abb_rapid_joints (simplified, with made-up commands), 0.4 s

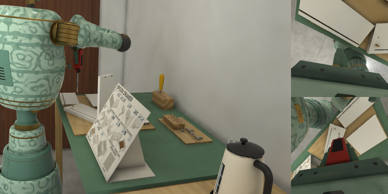R joints 83 25 -74 129 142 -138 -134, 307 -77 294, 1 -4 -100, 94 34 0, 42. L joints 79 28 -108 121 90 -90 -80, 310 86 97, 0 -1 -100, -43 -90 0, 0. Torso joints 394. Base. Camera -1096 -1290 644, 84 46 -28, 50 -87 7
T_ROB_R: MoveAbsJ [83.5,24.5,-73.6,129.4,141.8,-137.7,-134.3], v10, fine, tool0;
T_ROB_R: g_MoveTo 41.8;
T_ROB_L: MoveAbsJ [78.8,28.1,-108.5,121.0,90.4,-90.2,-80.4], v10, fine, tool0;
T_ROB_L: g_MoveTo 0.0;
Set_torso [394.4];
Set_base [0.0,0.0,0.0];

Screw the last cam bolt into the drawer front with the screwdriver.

T_ROB_R: MoveAbsJ [82.0,24.5,-74.0,129.5,140.1,-137.8,-134.4], v20, fine, tool0;
T_ROB_R: g_MoveTo 31.9;
T_ROB_L: MoveAbsJ [78.2,30.0,-108.5,121.8,89.3,-89.3,-81.7], v20, fine, tool0;
T_ROB_L: g_MoveTo 0.2;
Set_base [-0.1,-0.2,0.0];
